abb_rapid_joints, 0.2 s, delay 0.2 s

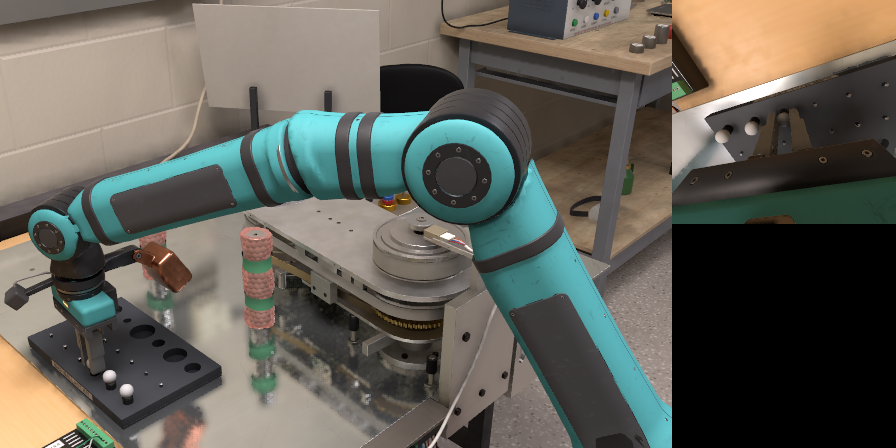R joints 34 26 86 0 68 120, 752 -460 42, 0 0 -100, 44 -90 0, 17. Base. Camera 638 534 730, -22 -87 -45, -97 25 0
MoveAbsJ [33.7,26.0,86.0,0.2,67.8,120.2], vmax, fine, tool0;
g_MoveTo 16.7;
Set_base [0.0,0.0,0.0];

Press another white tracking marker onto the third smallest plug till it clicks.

MoveAbsJ [34.0,24.5,81.6,0.2,73.7,119.9], vmax, fine, tool0;
g_MoveTo 0.0;
Set_base [0.1,0.1,0.0];
